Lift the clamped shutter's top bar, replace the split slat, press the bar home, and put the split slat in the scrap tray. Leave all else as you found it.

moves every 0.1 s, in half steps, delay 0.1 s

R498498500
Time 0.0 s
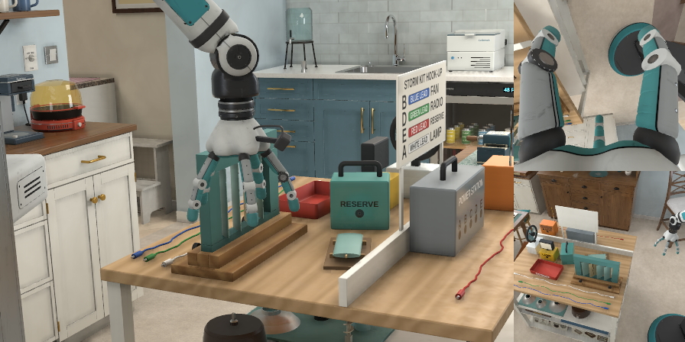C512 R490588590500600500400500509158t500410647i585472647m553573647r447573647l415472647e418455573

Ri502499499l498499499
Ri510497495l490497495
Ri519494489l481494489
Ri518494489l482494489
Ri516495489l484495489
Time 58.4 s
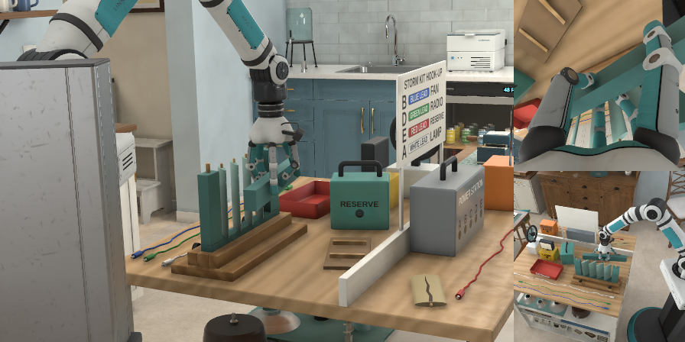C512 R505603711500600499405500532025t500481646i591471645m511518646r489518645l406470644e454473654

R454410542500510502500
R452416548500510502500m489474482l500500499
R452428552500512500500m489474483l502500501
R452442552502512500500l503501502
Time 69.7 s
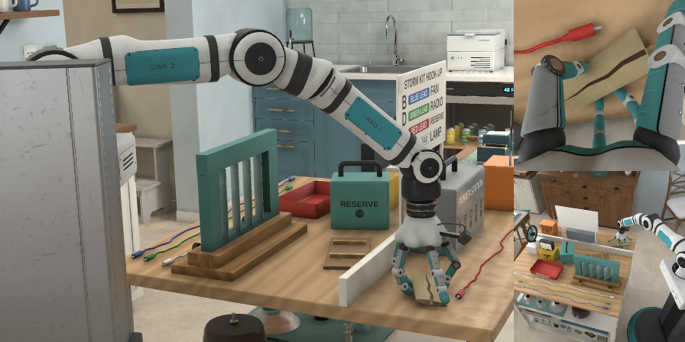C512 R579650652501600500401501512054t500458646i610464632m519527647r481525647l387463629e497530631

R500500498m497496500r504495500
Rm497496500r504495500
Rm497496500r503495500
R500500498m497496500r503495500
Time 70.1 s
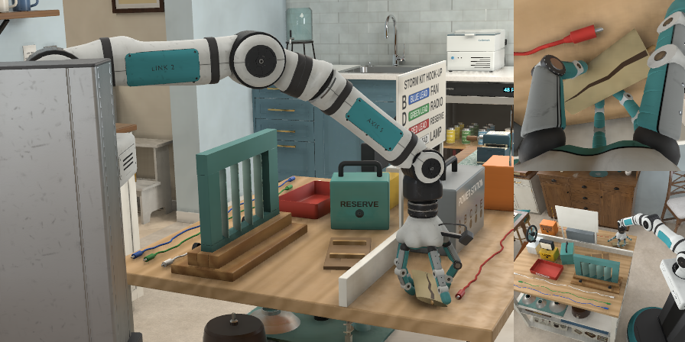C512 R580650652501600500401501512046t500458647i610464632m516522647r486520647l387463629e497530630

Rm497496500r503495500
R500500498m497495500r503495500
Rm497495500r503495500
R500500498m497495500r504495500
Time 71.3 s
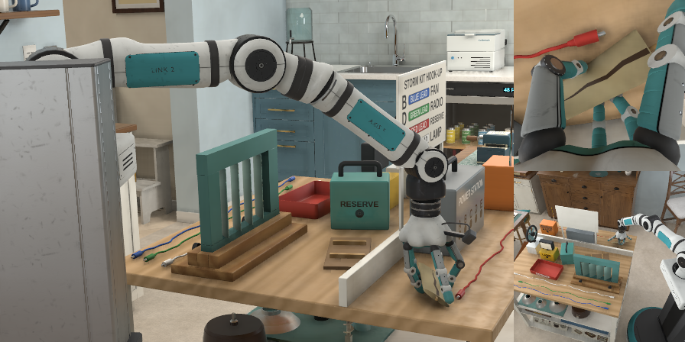C512 R581649652501600500401501512024t500458647i610464632m508508649r496505650l387463629e497532630

Rt500523492i498501501m486484483r516482486l504501504
R500506500t500528487i495502504m483479477r520478481l507502506
R500498500t500519491i495502504m482483485r518485485
R500496500i496501503m481485489r518487485l506502505
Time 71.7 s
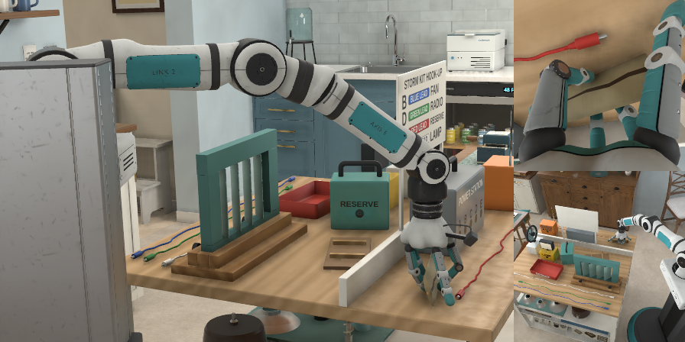C512 R582650652500600500401500512010t500475642i605466636m506498644r497493645l391464633e498534630

Rl506502505
Ri499500500m481484486r520485483l506502505
hold
Rm480485484
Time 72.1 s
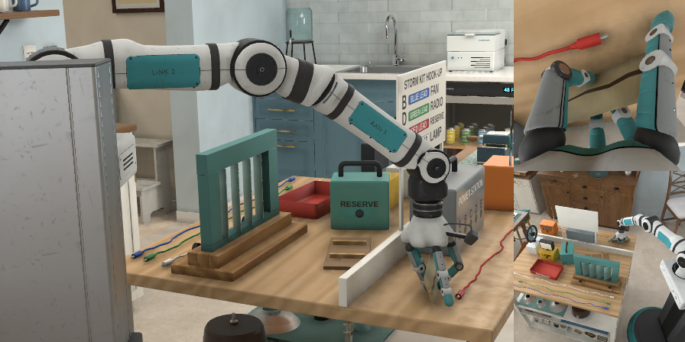C512 R582650652501600500401501512010t500475642i599468641m505496647r496493646l397466638e498534630

Rt500515493m480485484
hold
R498490498
R498476498
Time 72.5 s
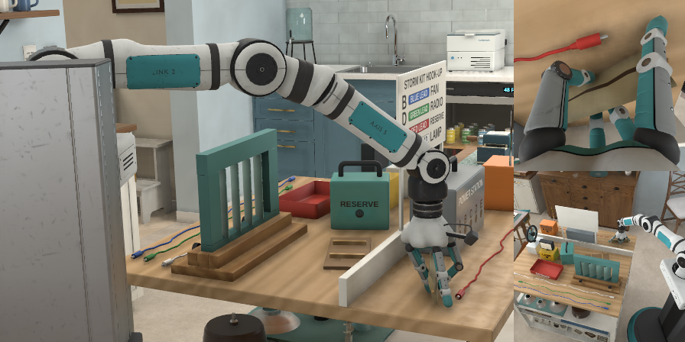C512 R582650652501600500401501512011t500475642i595469643m505495647r496493646l399467639e498534630

R498464500t500515492m479486484
R496456500
R498440498
R500420496
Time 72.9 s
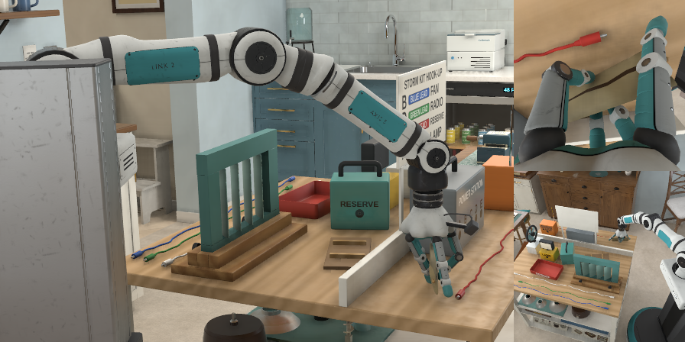C512 R582642652501600500401501512011t500475643i595469643m505495647r496493646l400467640e497524630

R503404490498502500500
R503398482498506498500
R504396476498508498500
R506396472498508498500
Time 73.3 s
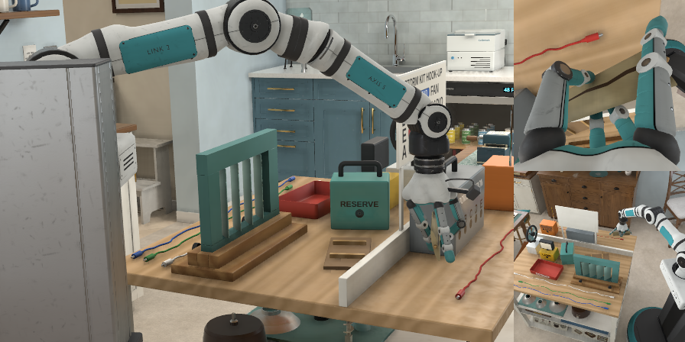C512 R583625650502600499401502514011t500475643i595469643m505495647r496493646l400467640e495512629

R508398473498508496500
R508398473498508496500
R506396474496508498500
R506396474496508498500
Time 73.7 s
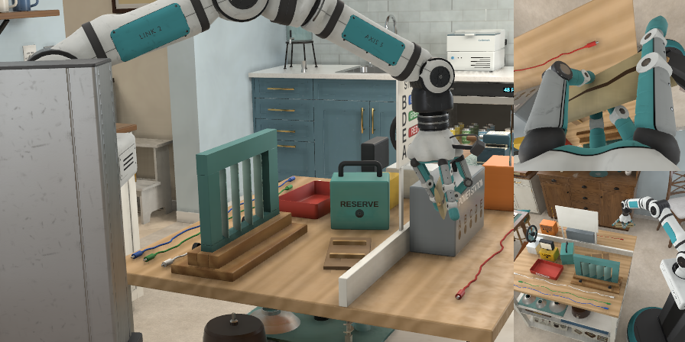C512 R585602644505600498402505520011t500475643i595469643m505495647r496493646l400467640e491499625

R508398475498508496500m479486483
R508402475498508496500
R506414478498508498500
R503434484498506498500
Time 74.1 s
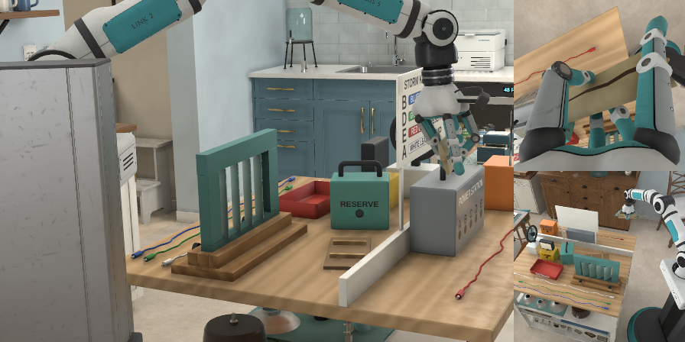C512 R587581639508600495404509526011t500475643i595469643m506495647r496493646l400467640e486489622

R501458490m480485483
R498482496m480485484
hold
hold
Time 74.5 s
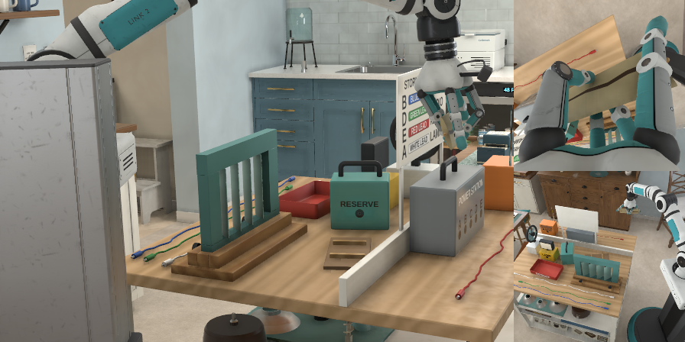C512 R588571636509599495405510529011t500475643i595469643m506495647r496493646l400467640e485487621

hold
B502503500
B505509500
B510515500
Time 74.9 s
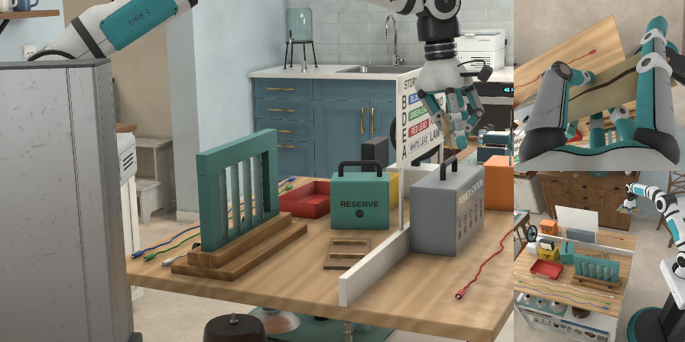C512 R588571637508600495405510529011t500475643i595469643m506495647r496493646l400467640e484487622

B514521500
B517527500
B520533500
B524538500
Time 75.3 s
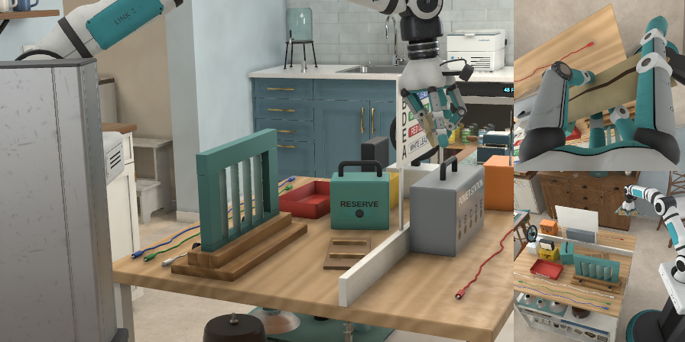C512 R579571643508600495405510529011t500475643i595469643m506495647r496493646l400467640e476486628

B527542500
B530546500
B532551500
B534554499
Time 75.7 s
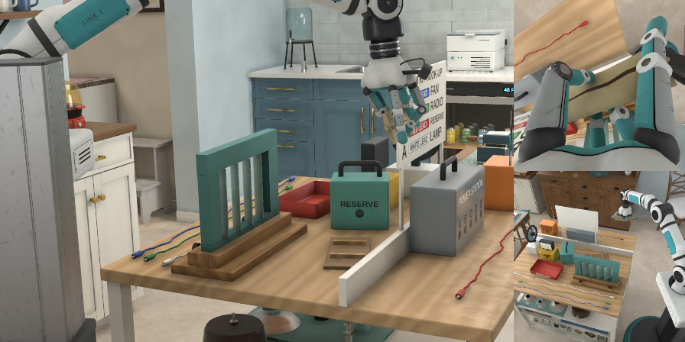C512 R562571656508600495405510529011t500475643i595469643m506495647r496493646l400467640e459486641

B536556499
B537558500
B538560500
B539561500
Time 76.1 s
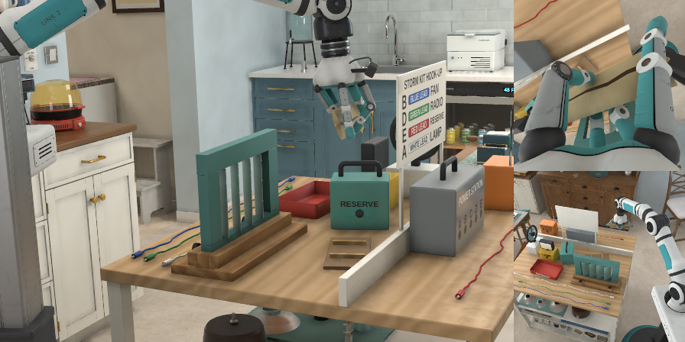C512 R539571673508599494405510529011t500475643i595469643m506495647r496493646l400467640e436486658

B539561500
B538560500
B537558500
B536557500
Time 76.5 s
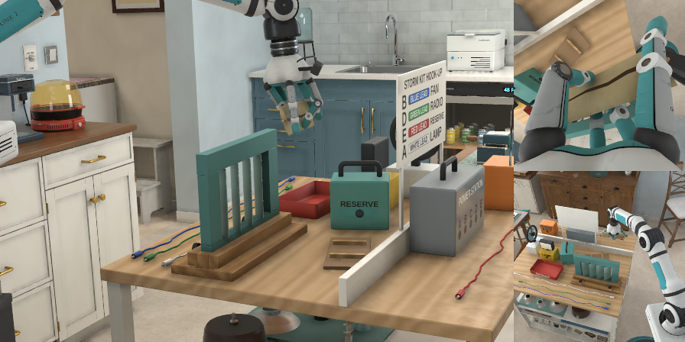C512 R514571693508599494405510529011t500475643i595469643m506495647r496493646l400467640e411487677

B535555500
B533551500
B530547500
B527544499
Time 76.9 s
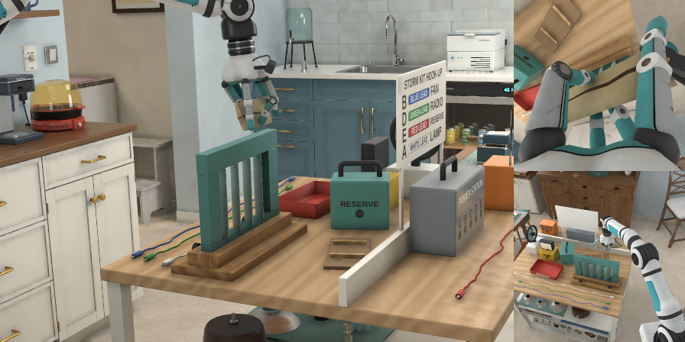C512 R489571712509599494405510529011t500475643i595469643m506495647r496493646l400467640e384487698

B525539499
B522534500
B518529500
B514523500
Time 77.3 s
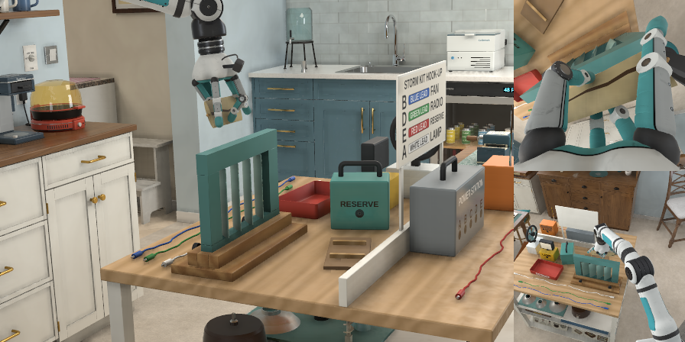C512 R475571722508599494405510529011t500475643i595469643m506495647r496493646l400467640e372487707

B511516500
B507510500
B503505500
B503500500
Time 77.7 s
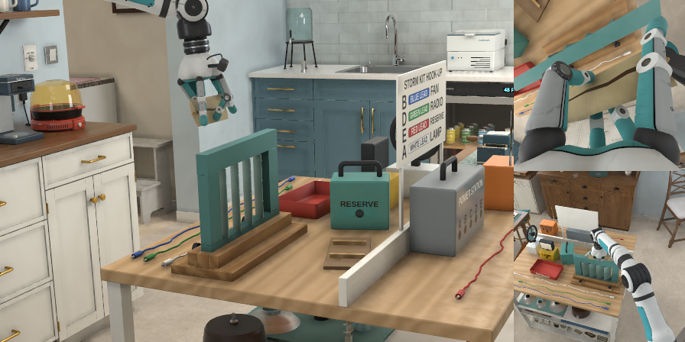C512 R468571728509599494405510529011t500475643i595469643m506495647r496493646l400467640e365487713

B507497500
B512494500
B518492500
B524490501
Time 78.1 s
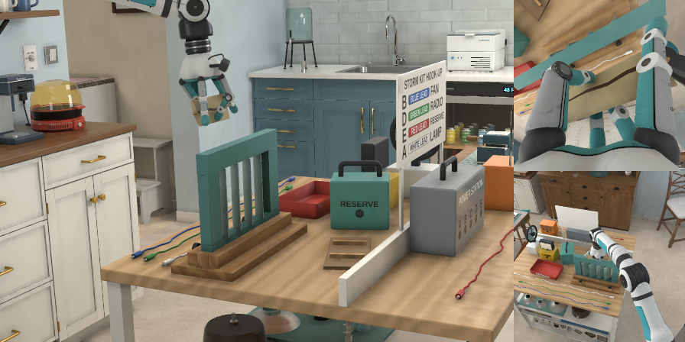C512 R469571730508600495405510529011t500475643i595469643m506495647r496493646l400467640e366487716

B529488501
B533486500
B537484500
B541482501
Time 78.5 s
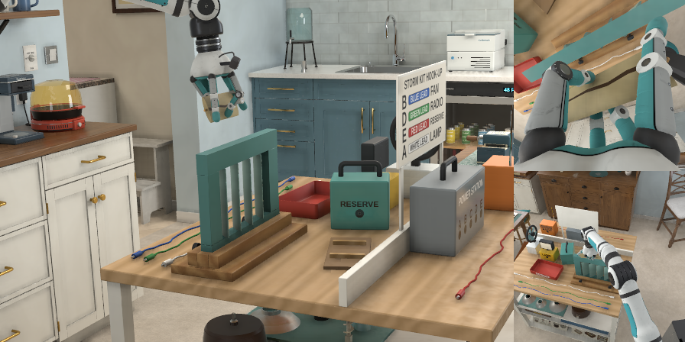C512 R477571744508599495405510529011t500475643i595469643m506495647r496493646l400467640e374487731

B545481501
B548480500
B551478500
B554477501
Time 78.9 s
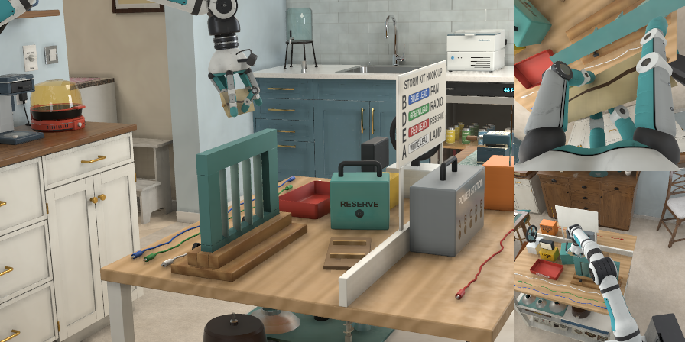C512 R487571764508599495405510529011t500475643i595469643m506495647r496493646l400467640e385487751

B556476501
B557476501
B557476501
B557476501
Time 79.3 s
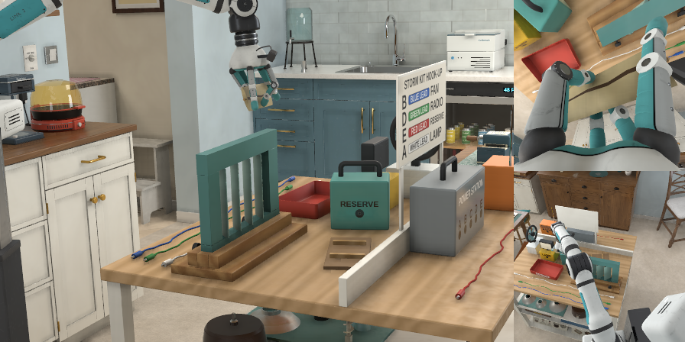C512 R498571785508599494405510528011t500475643i595469643m506495647r496493646l400467640e394487769

B557475500
B557475500
B556476501
B553477501
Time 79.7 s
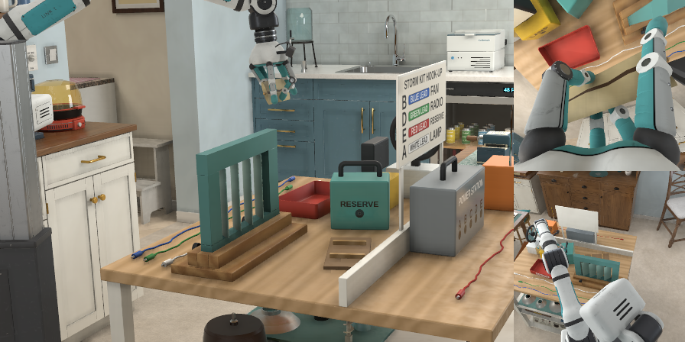C512 R510571809508599494405510528011t500475643i595469643m506495647r496493646l400467640e407487793

B551478501
B548480501
B545481500
B541482500
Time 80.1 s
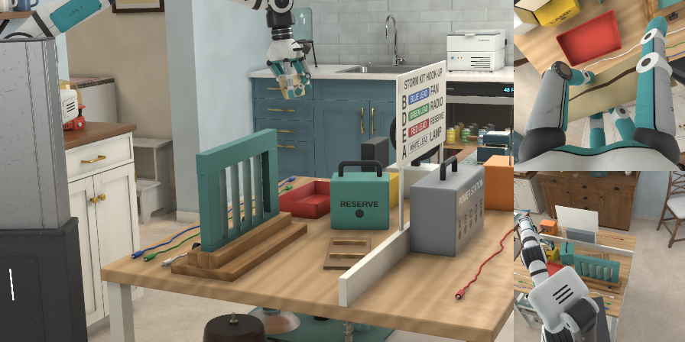C512 R522571831508599494404510528011t500475643i595469643m506495647r496493646l400467640e418487815

B538484501
B533486501
B528488500
B523490500
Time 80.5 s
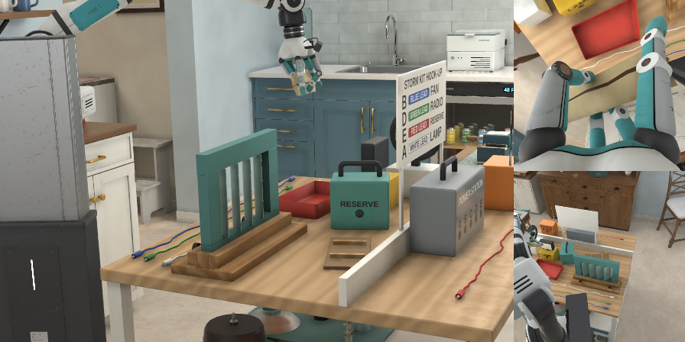C512 R530571848508599494404510528011t500475643i595469643m506495647r496493646l400467640e427486832

B518493500
B513495500
B507497500
hold
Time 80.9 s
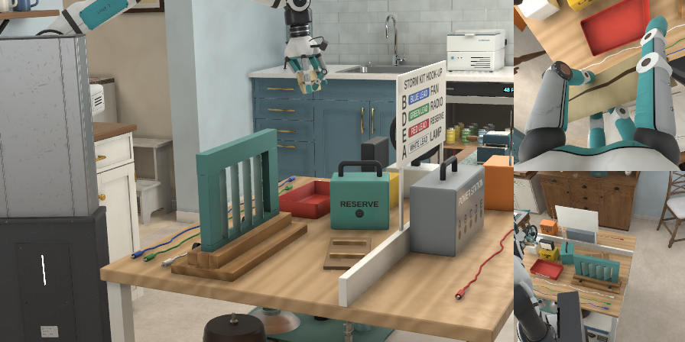C512 R534571856508599494404510528011t500475643i595469643m506495647r496493646l400467640e431486839

hold
hold
hold
hold
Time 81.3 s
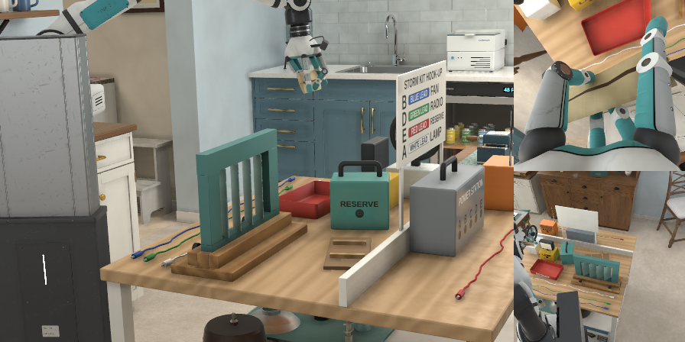C512 R534571856508599495404510528011t500475643i595469643m506495647r496493646l400467640e431487840

R499518490500502498500
R502540478498506496500
R503564466498510496500
R505578460498510494500
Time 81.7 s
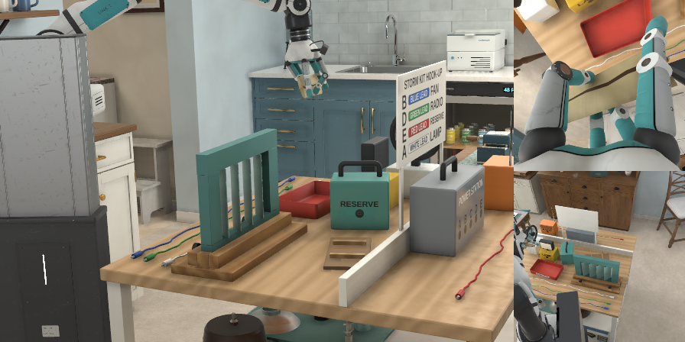C512 R535575854509599494405511530011t500475643i595469643m506495647r496493646l400467640e432487839

R506586456498512494500
R506584456499512492500
R506586456499512492500
R504586456499512492500
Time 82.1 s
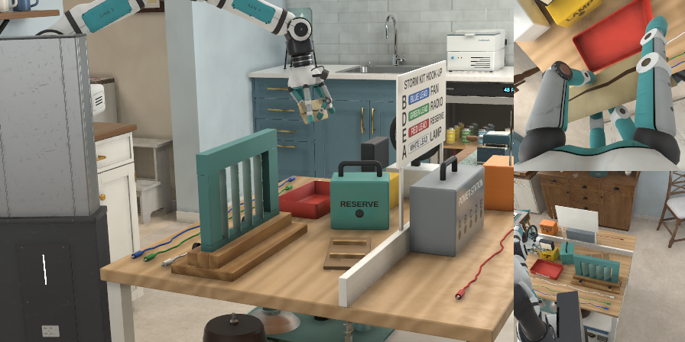C512 R537594845513599492409515538011t500475643i595469643m506495647r496493646l400467640e435492837

R506588456499512492500
R506588456499512492500
R505584460498510494500
R505578462498510494500
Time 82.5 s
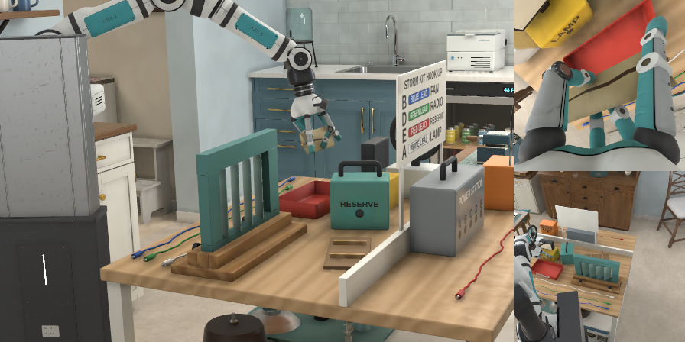C512 R538614835517598490413520546011t500475643i595469643m506495647r496493646l400467640e440501833

R503562468498508494500
R502542478498506494500
R499520488
hold
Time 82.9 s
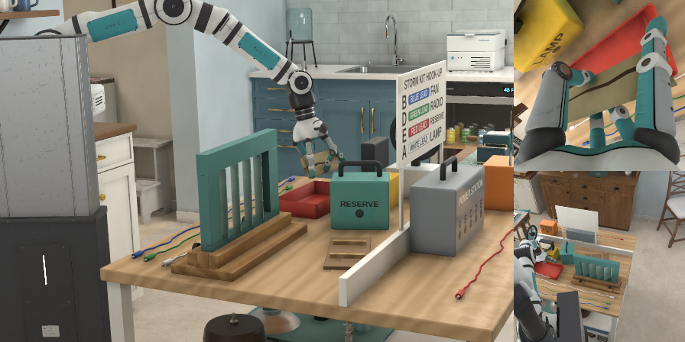C512 R540628828520597487417524551011t500475643i595469643m506495647r496493646l400467640e443509831

R498498500
hold
R498500500
R498518500
R498538500500502500500
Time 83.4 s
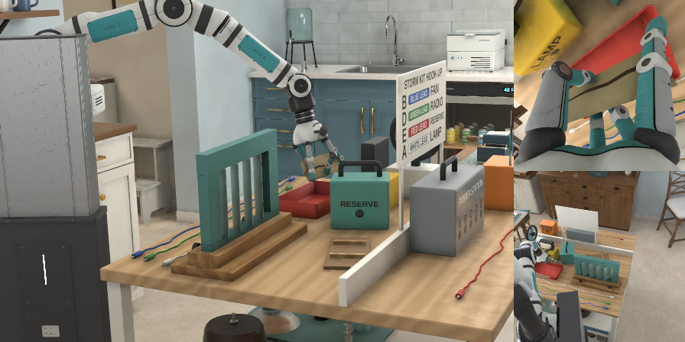C512 R540629828521597487417524551011t500475643i595469643m506495647r496493646l400467640e443510831

R496558500
R498562500
R498554500
R498538500
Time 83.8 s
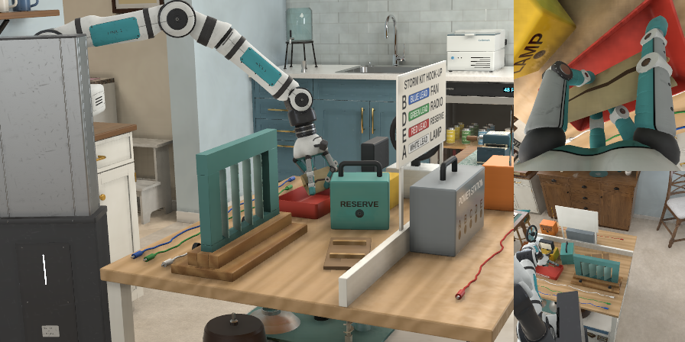C512 R540640828520597487418524552011t500475643i595469643m506495647r496493646l400467640e445518831

R498526500
R496516500
R498506500
R498500500
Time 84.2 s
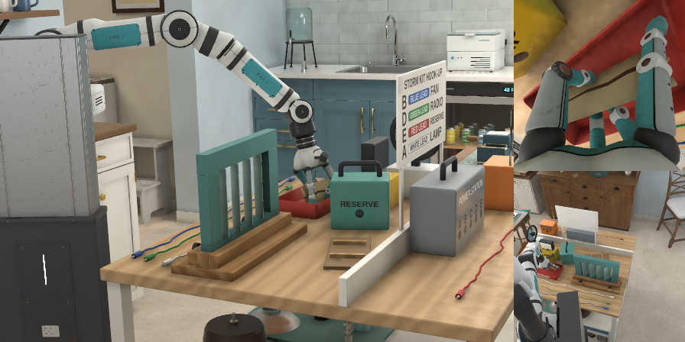C512 R540647828520597487418524552011t500475643i595469643m506495647r496493646l400467640e446524831

hold
hold
Rt500508497i502499499m490492493r510492493
R498496500t500501500i501500500m500501500r500501500
R498494500t500499500
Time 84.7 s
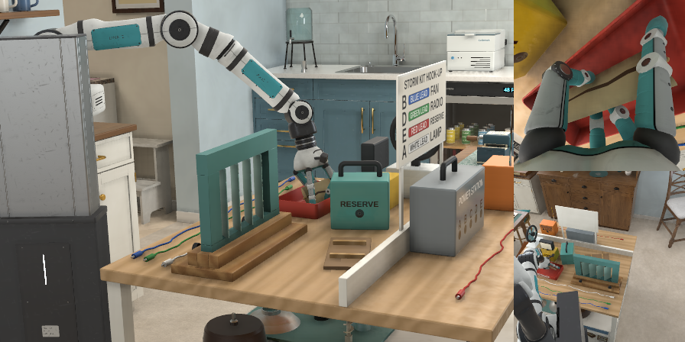C512 R540647828520597487418524552011t500475643i595469643m506495647r496493646l400467640e446524831

Rm500502499r498502499
R498496500t500500499m501504499r496504500
R498496500t500499500i502499499m499502497r498503497l499500499
R498494500t500493501i505498496m502507499r495510499l497499498
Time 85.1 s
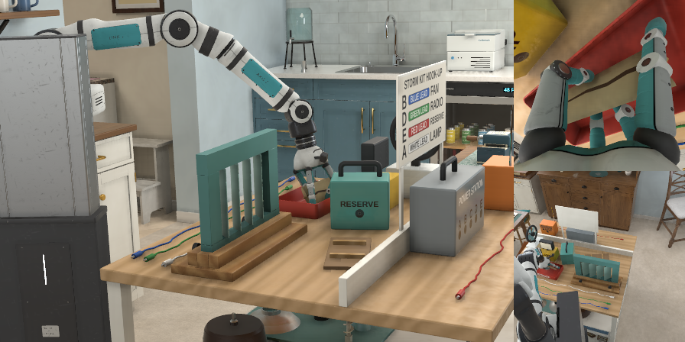C512 R540647828520597487418524552013t500473643i594470644m508497647r495495646l400467640e446524831

R498492500t500487502i510497493m505514500r490521501l492497494
R498492500t500485503i514496490m507519502r488523502l492497493
R498492500i513496490m508519501r492519502
R498490500t500495501m507515500r495513501l496499497
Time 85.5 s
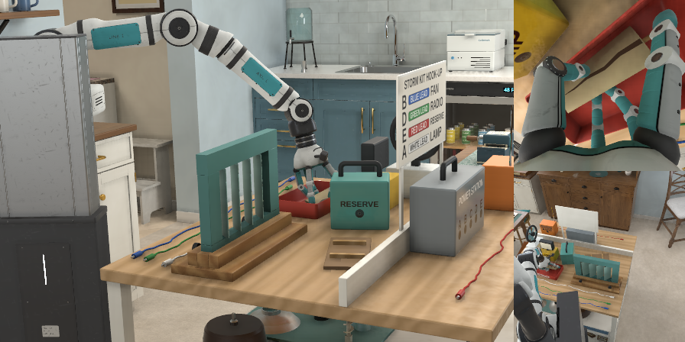C512 R540646827520597487418524552031t500461645i603467638m512509646r487512645l394465636e446523831

R498484500t500499500i505498495m505510500
R498474500t500501501i503499497r499504501
R498462500t500502501l496499497
R498454502t500503500m500501500l496499497
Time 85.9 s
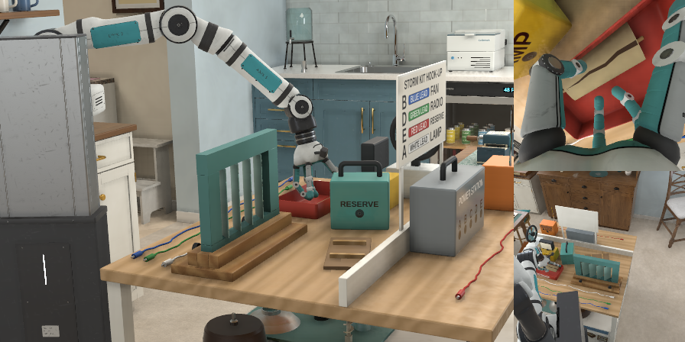C512 R540643827520597487418524552053t500457646i611464631m518524646r482524646l393465634e446520831

R496450502l496499496
R496436502t500503500l497499497
R492422501t500503500l496499497
R477414510t500503500
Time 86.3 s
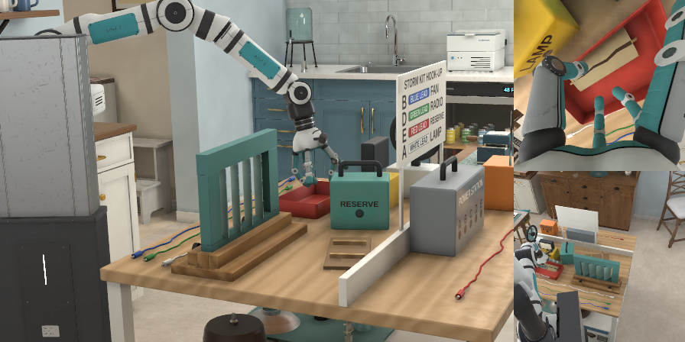C512 R539632828521597487418524552052t500460647i612464630m518525646r482525647l390464632e443511831

R462418521t500503500l498499498
R460434523t500503500
R466456519t500503500
R481478510t500503500
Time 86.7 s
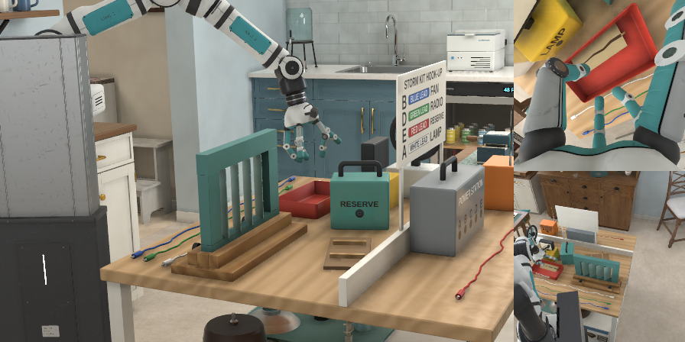C512 R533615831521597487418525552049t500464647i612464630m518525646r482525647l387463629e437495832

Rt500503500
hold
Rt500502500
R496498500
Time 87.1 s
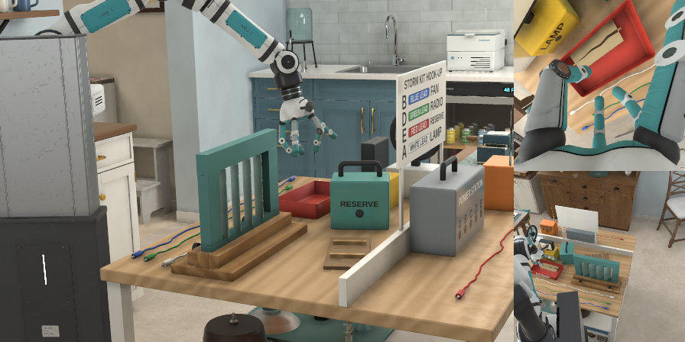C512 R531612832521597487418524552047t500467647i612464630m518525646r482525647l387463629e435492833

Rt500501500
hold
hold
hold
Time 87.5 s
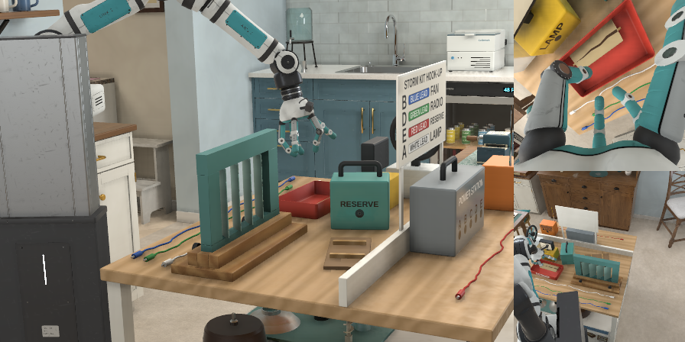C512 R531612832520597487418524552046t500469647i612464630m518525646r482525647l387463629e435492833

hold
hold
hold
hold
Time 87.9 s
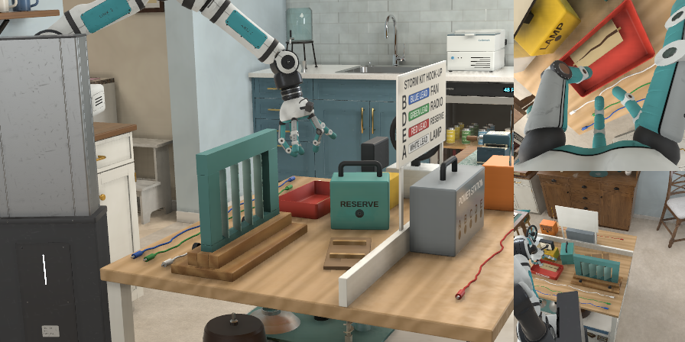C512 R531612832520597487418524552046t500469647i612464630m518525646r482525647l387463629e435492833

hold
hold
hold
hold
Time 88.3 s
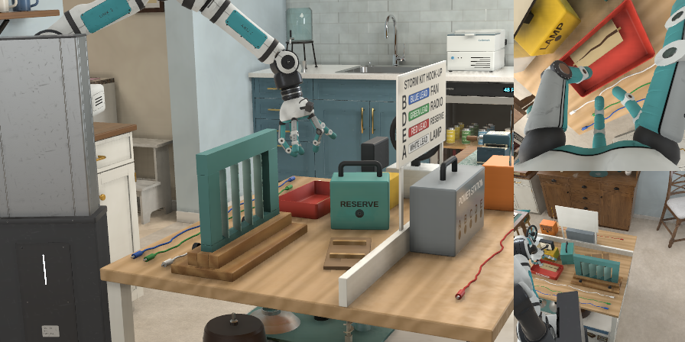C512 R531612832520597487418524552046t500469647i612464630m518525646r482525647l387463629e435492833

done
